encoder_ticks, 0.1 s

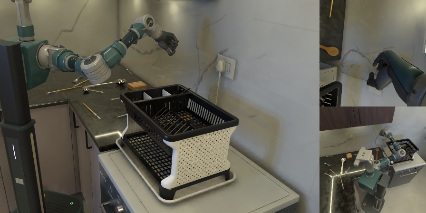R joints 84 126 -55 101 81 -68 -38, 228 -700 392, -3 -69 -72, 100 -1 -3, 11, tips 17 28 106, 18 65 108, 7 44 74, -10 40 66, -22 39 60. Torso joints 719. Base. Camera -1191 -1003 761, 88 23 -41, 27 -96 4
2998,3479,1427,3193,2968,1269,1615,11,17,28,106,18,65,108,7,44,74,-10,40,66,-22,39,60,719,0,0,2048

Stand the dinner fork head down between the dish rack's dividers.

3020,3410,1431,3125,3112,1221,1487,12,17,28,106,17,66,108,7,44,74,-10,40,66,-21,39,60,718,0,0,2048
